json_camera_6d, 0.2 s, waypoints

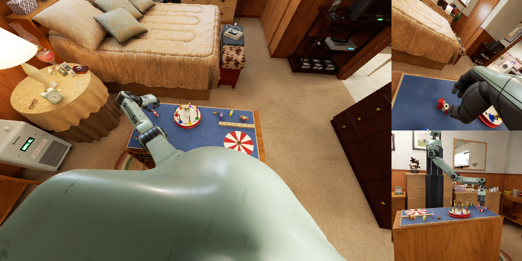R -317 -166 969, 3 44 90, 65 -69 32, 31, tips 20 31 148, 31 81 150, 8 81 150, -14 48 79. Base. Head 21 62. Camera 1636, 0 -48 -88
{"arm": {"position": [-0.317, -0.166, 0.969], "rotation": [-0.761, -0.569, 0.311, 0.648, -0.692, 0.318], "gripper": 0.031, "thumb": [0.020, 0.031, 0.148], "index": [0.031, 0.081, 0.150], "middle": [0.008, 0.081, 0.150], "ring": [-0.014, 0.048, 0.079]}, "base": [0.000, 0.000, 0.000], "head": [0.374, 1.081]}

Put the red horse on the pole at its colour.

{"arm": {"position": [-0.317, -0.164, 0.972], "rotation": [-0.761, -0.570, 0.311, 0.648, -0.692, 0.318], "gripper": 0.030, "thumb": [0.020, 0.031, 0.148], "index": [0.031, 0.081, 0.150], "middle": [0.008, 0.081, 0.150], "ring": [-0.014, 0.048, 0.080]}, "base": [0.000, 0.000, 0.000], "head": [0.372, 1.081]}
